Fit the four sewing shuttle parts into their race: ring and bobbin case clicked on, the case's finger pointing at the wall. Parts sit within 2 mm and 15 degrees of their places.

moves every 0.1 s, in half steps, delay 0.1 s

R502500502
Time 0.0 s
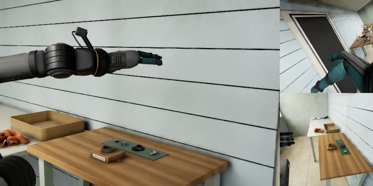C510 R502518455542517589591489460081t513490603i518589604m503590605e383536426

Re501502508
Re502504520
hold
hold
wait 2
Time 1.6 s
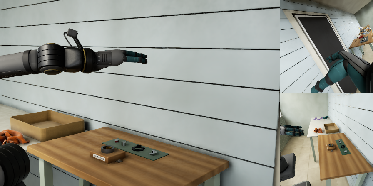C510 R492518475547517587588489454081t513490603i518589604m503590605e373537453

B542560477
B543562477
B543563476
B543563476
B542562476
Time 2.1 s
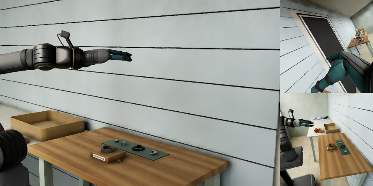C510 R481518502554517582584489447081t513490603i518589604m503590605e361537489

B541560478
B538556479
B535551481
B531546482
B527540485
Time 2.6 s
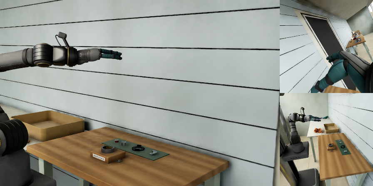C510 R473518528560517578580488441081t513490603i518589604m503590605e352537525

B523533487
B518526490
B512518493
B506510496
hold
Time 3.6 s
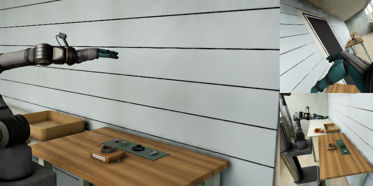C510 R470518541563517576578489438081t513490603i518589604m503590605e349537545

hold
Ri499500500m500494500
Ri497500500m500472495
Ri496500500m501453477
Ri496500500m502456463
Rm502475466
hold
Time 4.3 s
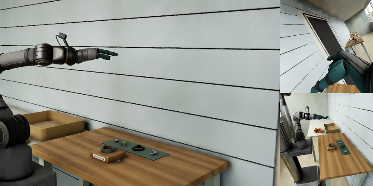C510 R470518541563517576578489438063t513490603i514589604m505540578e349537545

Rm500498493
Rm500499495
R506500500t500502501i500497501
R522500500t500508501i500492501
R544502501t500512501i500488501
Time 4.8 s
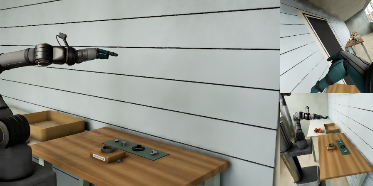C510 R470518541563517576578489438059t513490603i513586605m505537563e349537545

R574504500t500512501i500489500
R600506498498498502500
R620508497498496502500t500506499i500494499
R630512496498494502500t500503498i500490499e612434447
R634520497496492504500t500507499i500489500
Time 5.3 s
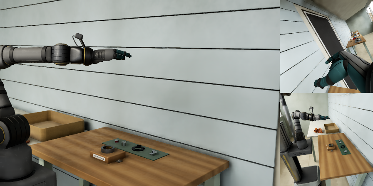C510 R487519541561518577579489440037t513505605i513571605m505536563e359527538

R634526499496490504500t500510500i500495500
R634532499494488506500t500502500
R632538500492484507500t500513498i501485497m500500499
R629548502489480509500t499500500i500498500m501500500
R625558504487476511500t500504500
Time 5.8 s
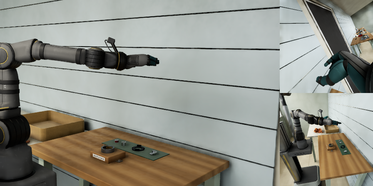C510 R514525541553524581584490447019t513515604i513557604m505536562e386518525

R617568507485472513500i499506501
R607578510483468513500t500502500
R593586513479466512500m499500500
R579594516477464512500
R562598521477462512500
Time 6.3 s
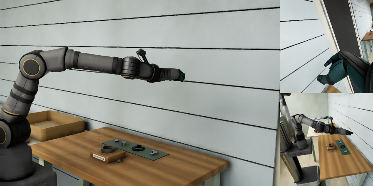C510 R536541543532538587595493468020t513517604i513561605m505536562e415524512

R548600524475462512500
R532602528475462510500
R522602530475462508500
R511604535474462506500
R503606540474462504500
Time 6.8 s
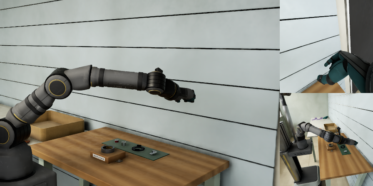C510 R544562548504555583600497496020t513517604i513562605m505536562e436539510

R492610545474462502500
R482612548474462502500
R472612554476464500500
R464610557478466500500
R457606564480468498500
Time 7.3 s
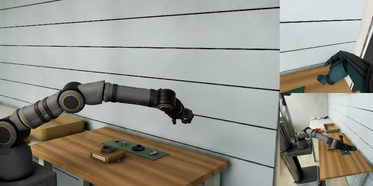C510 R540586557482569570597501524020t513517604i513562605m505536562e445552513

R451604566482472497500
R447598570484476497500
R443594571488480499500
R441586571490486499500
R443576569494490498500
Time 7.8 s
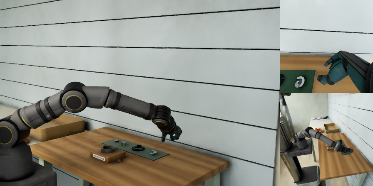C510 R529608571472577557591503541020t513517604i513562605m505536562e446552517

R452558558496494498500
R463540545
R478524526
R489510513
hold
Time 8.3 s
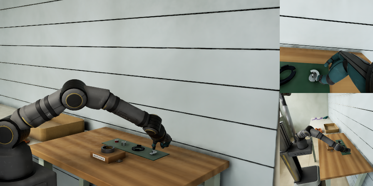C510 R521618581470579554590503544020t513517604i513562605m505536562e445550519

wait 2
R494504506
R487512513
R482520522
R482528524
R486528523
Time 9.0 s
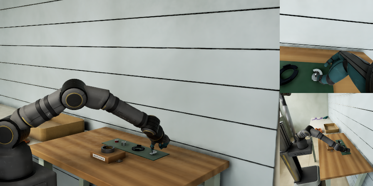C510 R519620582470579554590503544020t513517604i513562605m505536562e445550519

R489526519
R493516513
hold
hold
hold
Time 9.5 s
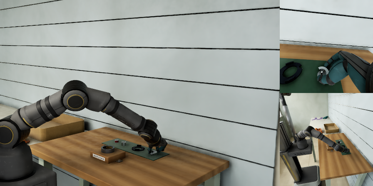C510 R517624586470579554590503544020t513517604i513562605m505536562e445551520

hold
Rt500505500i500495500
hold
Ri500495500
Rt500504500i500495500
Rt500504500i500495500
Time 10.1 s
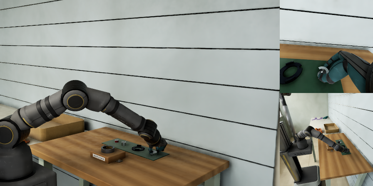C510 R517624586470579554590503544013t513521604i513557605m505536562e445551520

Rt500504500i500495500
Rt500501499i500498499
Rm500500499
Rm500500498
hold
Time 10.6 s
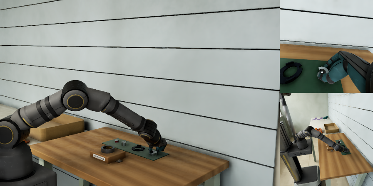C510 R517624586470579554590503544012t513522604i513555605m505536562e445551520

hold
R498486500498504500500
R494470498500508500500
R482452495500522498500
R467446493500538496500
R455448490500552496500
